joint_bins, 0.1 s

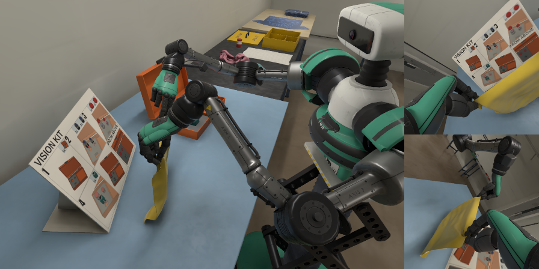R joints 75 33 -46 75 94 -80 -61, 594 -110 1103, 27 13 -95, -1 99 13, 0, tips 16 39 125, 23 50 125, 7 49 126, -10 43 56, -22 42 51. L joints 75 27 -51 91 39 -96 42, 599 115 1103, 2 8 -100, -100 0 -2, 0, tips 17 -40 125, 27 -51 126, 6 -43 123, -10 -43 56, -22 -42 51. Torso joints 296. Base. Camera 530 645 1555, -7 -82 -57, -100 5 6

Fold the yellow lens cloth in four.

120 133 129 137 131 127 133 0 128 128 128 128 128 128 128 128 128 128 128 128 128 128 128 120 133 129 139 130 124 133 0 128 128 128 128 128 128 128 128 128 128 128 128 128 128 128 128 128 128 128
